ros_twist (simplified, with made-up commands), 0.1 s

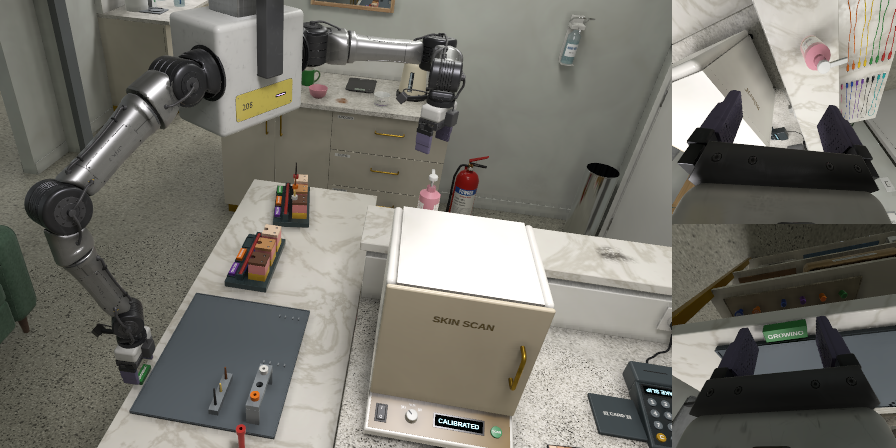R 121 -501 35, 0 0 -100, -51 86 0, 72. L 485 209 560, 0 0 -100, 0 100 0, 94. Base. Camera 1034 -961 1134, -48 68 -56, 78 62 7

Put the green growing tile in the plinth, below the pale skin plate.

right_twist: {linear: {x: -0.002, y: -0.003, z: -0.049}, angular: {x: 0.00, y: 0.00, z: 0.00}}
right_gripper: {position: 0.072}
left_twist: {linear: {x: 0.000, y: 0.000, z: 0.000}, angular: {x: 0.00, y: 0.00, z: 0.00}}
left_gripper: {position: 0.094}
cmd_vel: {linear: {x: 0.000, y: 0.000}, angular: {z: 0.00}}
